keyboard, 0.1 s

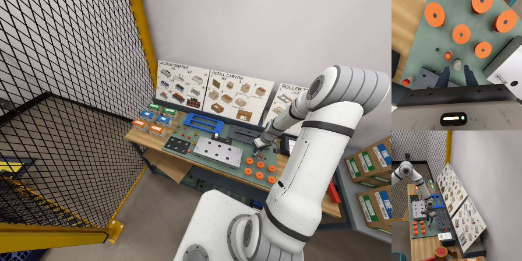R 388 717 407, 0 100 0, -96 0 -28, 35. Base. Camera 1574, 0 79 62, 100 0 0

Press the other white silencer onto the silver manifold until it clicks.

> a1 f9
